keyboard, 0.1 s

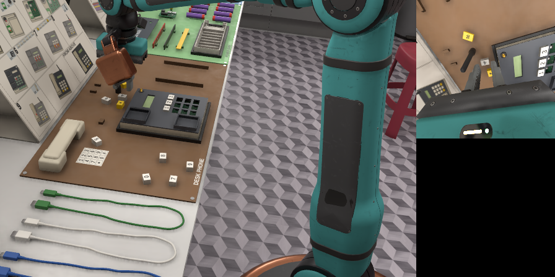R -162 591 1064, 0 100 0, 98 0 -19, 24. Camera 635, 5 57 82, 100 -8 0

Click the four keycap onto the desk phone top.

-
